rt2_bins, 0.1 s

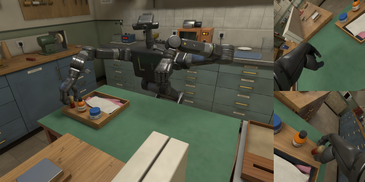R 699 -155 76, 0 0 -100, 100 2 0, 38, tips 15 20 125, 24 73 126, 6 73 126, -10 41 66, -21 39 60. L 442 286 178, 0 1 -100, -100 1 0, 7, tips 15 -31 125, 15 -63 125, 7 -43 74, -10 -41 66, -22 -40 59. Base. Camera 1184 670 556, -72 -53 -45, -57 82 -5

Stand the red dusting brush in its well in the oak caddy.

0 126 128 142 128 128 128 155 128 128 128 128 129 128 128 129 128 128 128 128 128 128 128 128 128 128 128 128 128 235 128 128 128 128 128 128 128 128 128 128 128 128 128 128 128 128 128 128
